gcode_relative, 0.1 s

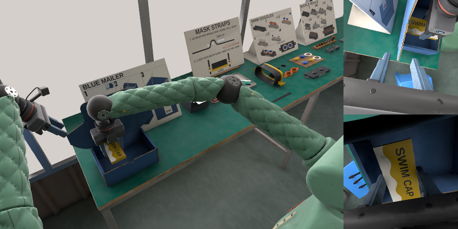R 713 366 103, 0 0 -100, -10 -100 0, 57. L 800 498 229, -5 -51 -86, -100 10 0, 40. Base. Camera 78 538 782, 62 -45 -64, -62 -79 -4

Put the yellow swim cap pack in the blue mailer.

T1 G91 G1 X1.5 Y0.3 Z-18.3 A0.0 B0.0 C0.0 S47.1
T2 G91 G1 X0.4 Y0.1 Z-0.4
